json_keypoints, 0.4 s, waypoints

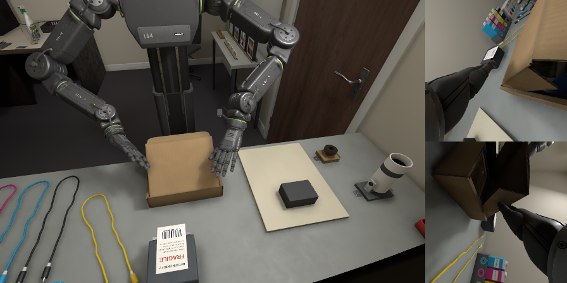R 526 -188 105, 76 -25 -59, 43 89 18, 23, tips 46 87 63, 23 120 82, 4 126 89, -14 122 81, -34 103 71. L 558 148 109, 17 1 -99, -77 62 -13, 26, tips 47 -87 62, 23 -122 80, 3 -129 85, -15 -122 82, -34 -103 72. Base. Camera 1018 5 650, -72 15 -68, 20 98 0
{"right": {"points": [434.1, -157.8, 176.3, 516.5, -207.0, 101.1, 535.0, -168.8, 108.7], "thumb": [46.4, 87.2, 62.9], "index": [22.7, 119.7, 81.6], "middle": [3.6, 126.2, 89.1], "ring": [-14.4, 122.4, 81.5], "little": [-33.8, 103.3, 71.4]}, "left": {"points": [537.9, 146.4, 226.8, 540.8, 162.0, 105.7, 576.0, 133.7, 111.5], "thumb": [46.7, -87.4, 62.4], "index": [22.7, -121.7, 80.3], "middle": [3.3, -129.4, 85.5], "ring": [-14.9, -121.7, 81.9], "little": [-33.8, -102.8, 71.9]}, "base": [0.0, 0.0, 0.000]}

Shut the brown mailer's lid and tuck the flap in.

{"right": {"points": [434.6, -156.4, 177.3, 516.2, -206.6, 101.7, 535.3, -167.5, 109.3], "thumb": [45.6, 87.6, 62.9], "index": [24.7, 119.6, 81.6], "middle": [3.6, 129.1, 85.3], "ring": [-14.5, 123.5, 80.6], "little": [-33.8, 103.3, 71.5]}, "left": {"points": [572.3, 89.3, 191.1, 537.2, 76.4, 74.8, 576.8, 55.2, 73.9], "thumb": [45.8, -87.4, 62.5], "index": [22.3, -120.5, 81.0], "middle": [3.3, -129.5, 85.7], "ring": [-14.9, -121.3, 81.5]}, "base": [0.0, -0.6, 0.000]}
